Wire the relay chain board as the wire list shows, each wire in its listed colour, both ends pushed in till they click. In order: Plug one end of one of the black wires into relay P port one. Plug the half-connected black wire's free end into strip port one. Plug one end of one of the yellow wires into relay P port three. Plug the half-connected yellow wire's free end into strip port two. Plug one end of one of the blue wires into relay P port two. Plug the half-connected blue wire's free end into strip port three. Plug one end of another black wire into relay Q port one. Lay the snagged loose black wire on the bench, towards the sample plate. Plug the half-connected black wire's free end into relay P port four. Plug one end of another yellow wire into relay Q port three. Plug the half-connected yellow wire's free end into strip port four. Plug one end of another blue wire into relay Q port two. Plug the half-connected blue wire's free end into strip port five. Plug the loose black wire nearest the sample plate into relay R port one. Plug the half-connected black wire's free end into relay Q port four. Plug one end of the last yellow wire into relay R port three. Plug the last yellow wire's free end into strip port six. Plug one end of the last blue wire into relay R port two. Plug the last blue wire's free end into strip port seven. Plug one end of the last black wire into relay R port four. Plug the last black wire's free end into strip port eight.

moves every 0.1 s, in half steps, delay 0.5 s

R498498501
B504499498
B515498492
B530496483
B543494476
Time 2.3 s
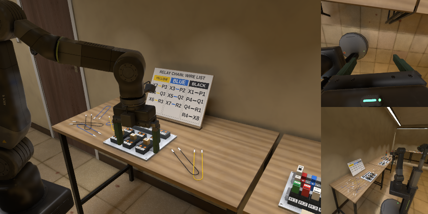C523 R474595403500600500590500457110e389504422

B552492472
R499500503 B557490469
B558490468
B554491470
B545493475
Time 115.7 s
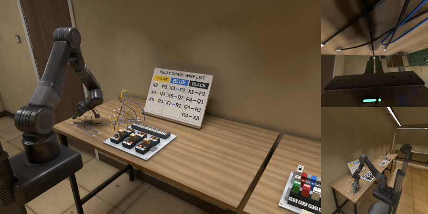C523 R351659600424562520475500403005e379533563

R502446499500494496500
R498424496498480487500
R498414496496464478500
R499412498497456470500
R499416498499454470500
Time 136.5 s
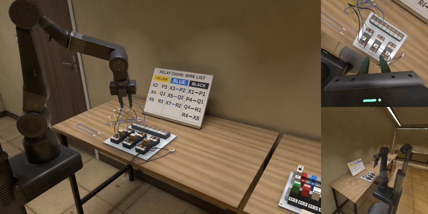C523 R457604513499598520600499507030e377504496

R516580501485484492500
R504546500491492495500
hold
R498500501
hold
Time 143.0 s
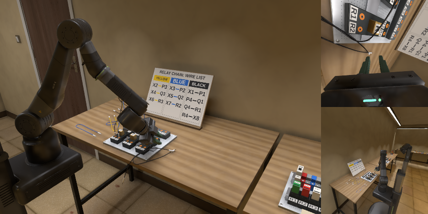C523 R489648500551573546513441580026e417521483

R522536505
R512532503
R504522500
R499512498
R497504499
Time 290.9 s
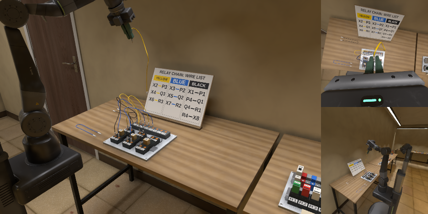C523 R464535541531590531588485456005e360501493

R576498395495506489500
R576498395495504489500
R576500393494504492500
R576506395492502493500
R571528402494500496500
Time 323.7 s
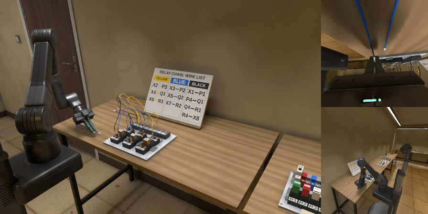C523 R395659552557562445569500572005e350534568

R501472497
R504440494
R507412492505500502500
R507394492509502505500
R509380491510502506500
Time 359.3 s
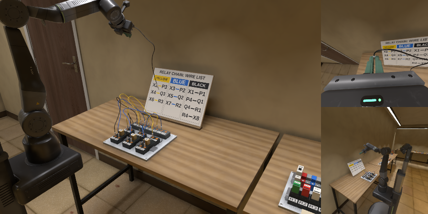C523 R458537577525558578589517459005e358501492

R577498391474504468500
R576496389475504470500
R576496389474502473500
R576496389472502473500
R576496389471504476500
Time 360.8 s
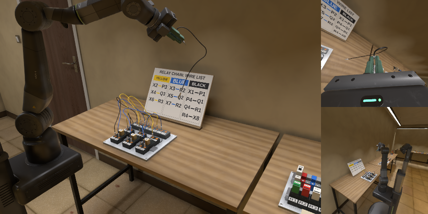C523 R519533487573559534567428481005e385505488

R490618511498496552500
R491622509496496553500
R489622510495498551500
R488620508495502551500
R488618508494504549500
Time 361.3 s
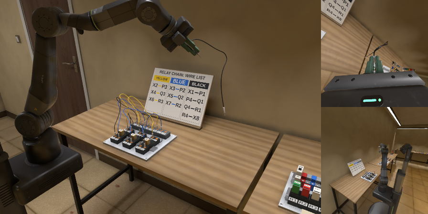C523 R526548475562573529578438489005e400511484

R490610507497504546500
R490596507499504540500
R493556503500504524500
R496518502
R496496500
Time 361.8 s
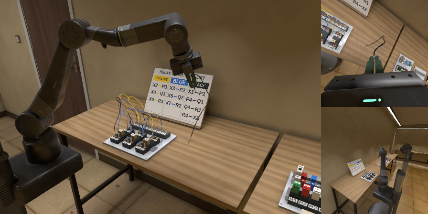C523 R524582477521594526598481490005e421524485

hold
hold
hold
R489546510508500498500
R477596522517500499500
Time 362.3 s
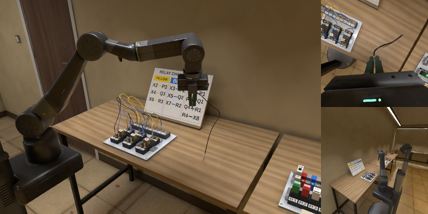C523 R523595478503597526599500488005e430532485

R463616535525500497500
R452610547529500495500
R438600560531500496500
R430588571533500495500
R422572579531500496500
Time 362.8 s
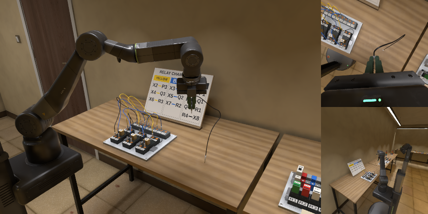C523 R521605480504595532599500488005e430532484

R417560586530500497500
R414546589525500497500
R416536589519500498500
R428536576511498499500
R445542557
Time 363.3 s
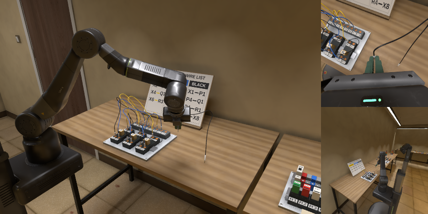C523 R505632497507582557599500488005e427529483

R467546533
R483542515
R493526503
R498508501
hold
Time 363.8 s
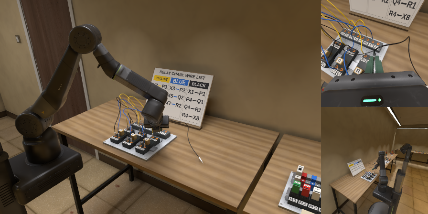C523 R485644519508572569599500488005e424527489

hold
hold
hold
hold
R498498501
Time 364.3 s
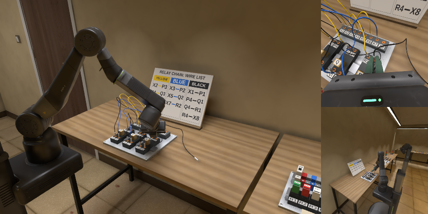C523 R484650521508572569599500488005e427529490

hold
hold
hold
hold
hold
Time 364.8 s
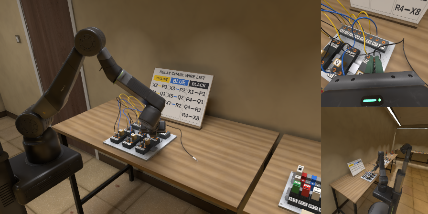C523 R484650521508572569599500488005e427529490

hold
hold
hold
hold
hold
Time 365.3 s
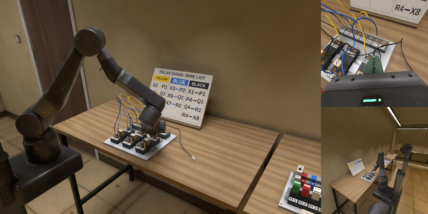C523 R484650521508572569599500488005e427529490

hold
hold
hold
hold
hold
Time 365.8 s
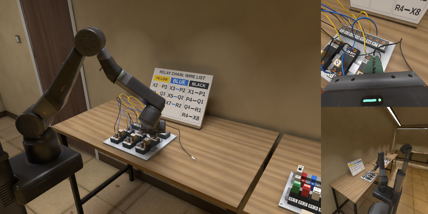C523 R484650521508572569599500488005e427529490

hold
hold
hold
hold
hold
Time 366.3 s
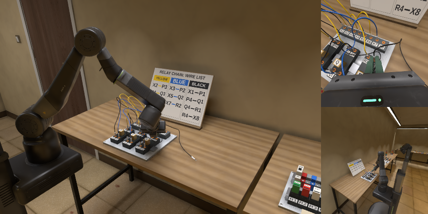C523 R484650521508572569599500488005e427529490

R496504502
R496508502
R496510502
R497510499
R497510499
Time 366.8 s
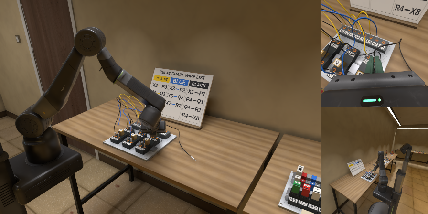C523 R484650521508572569599500488005e427529490

R497508499
hold
hold
hold
R498508501
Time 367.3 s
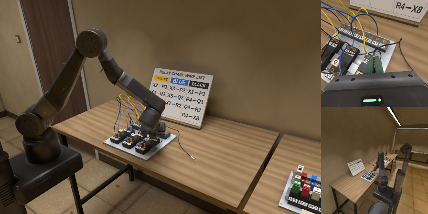C523 R483653521508572569599500488005e429531490

R498514501
R498516501
R498520501
R498520501
R498518501
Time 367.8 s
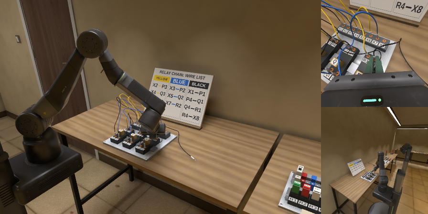C523 R483654521508572569599500488005e430531490

hold
hold
hold
R498508501
R498502501
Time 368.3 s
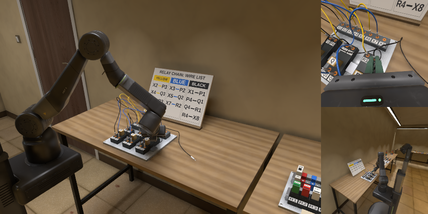C523 R483655521508571570599500488005e431533489

R498498501
R498496501
hold
hold
R497496499499502498510
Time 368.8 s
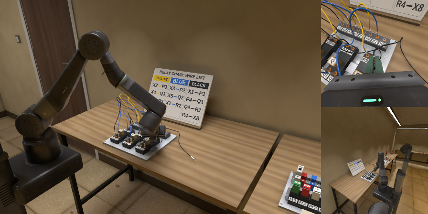C523 R483655521508571570599500488005e431533489

R497498499500502500509
R497500499502500499500
hold
hold
R498498501
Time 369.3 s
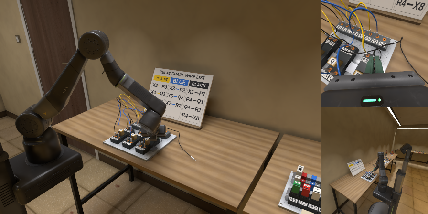C523 R483655521508573568599500488005e430532490

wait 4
R497478493
R496454482498498501516
R495428476494494501500
R498408477487486500500
R502390481476474500500
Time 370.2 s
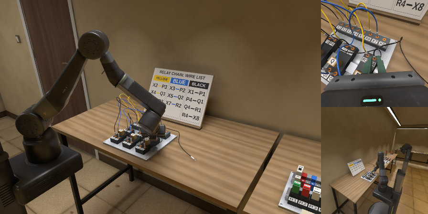C523 R483655521508572569599500488014e430532490

R504384485467464500500
R506386490461458496500
R510392493460458495500
R515400495463458491500
R524410491464458488500
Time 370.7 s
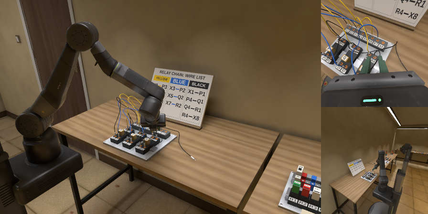C523 R483635515501579562600500499030e418521491

R545434483464458484500
R562466477465458481500
R562520477466458481500
R551562482470460479500
R536588487473462475500
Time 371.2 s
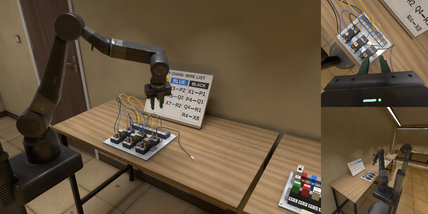C523 R488607513489596528593500537030e407515498

R523594492475464476500
R514586496482470480500
R506572499488478484500
R502542499493488490500
hold
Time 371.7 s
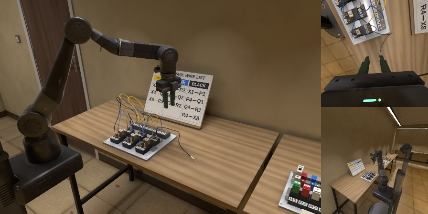C523 R503614507504600496573500569030e414520505

hold
hold
hold
R515516499492510488496
R533532500483518479500
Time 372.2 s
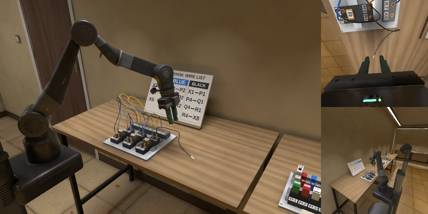C523 R505629507517598487560500580030e417523508

R539538504476524474500
R540536501472526469500
R539536504468528469500
R541536503466530470500
R545540505461530470500
R548542504460528472500
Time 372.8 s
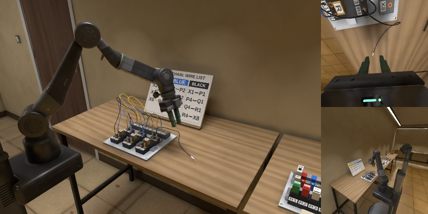C523 R511634507526593474569501572026e421527512

R546540503470522479500
R538534502481514487500
R521518501490508494500
R504506500
hold
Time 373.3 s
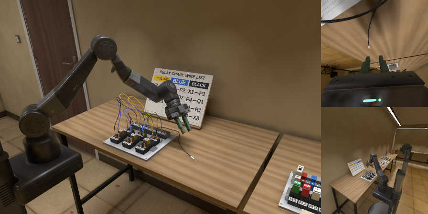C523 R524645508536569438586501551026e435546525

hold
R496502491500498500496
R493508481
R492514469
R490518460
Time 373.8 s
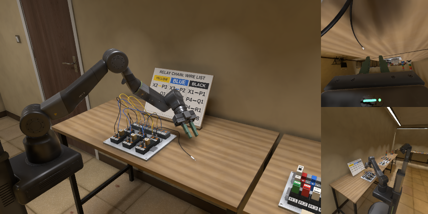C523 R529650508535561429589500545026e441557528

R488522455
R488524455
R488526457
R490526460
R490524465
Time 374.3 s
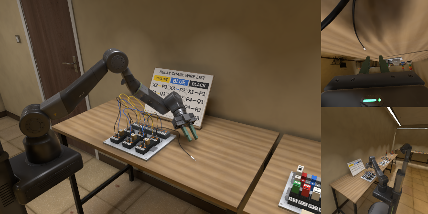C523 R528654502536561430589500545022e442556525

R491522471
R494520483
R498516490
R497512495
R496506497
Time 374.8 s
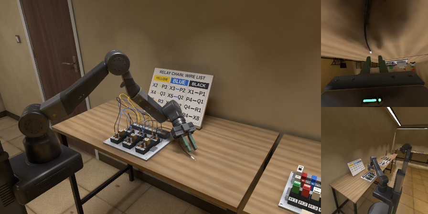C523 R526661491536561430589500546022e445558519

R496502500
hold
hold
R498500501503500501478
hold
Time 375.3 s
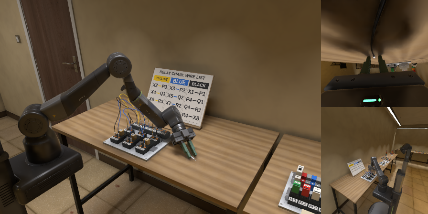C523 R525665488536561430589500546022e447560518

hold
hold
hold
hold
R498496501
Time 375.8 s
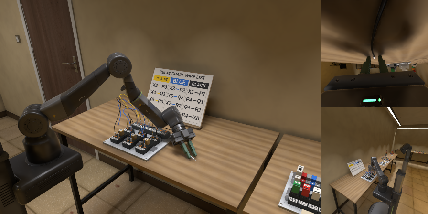C523 R525665488536562430589500546021e446560518

R498488501
R497476499
R497464499
R497468499
R497482499
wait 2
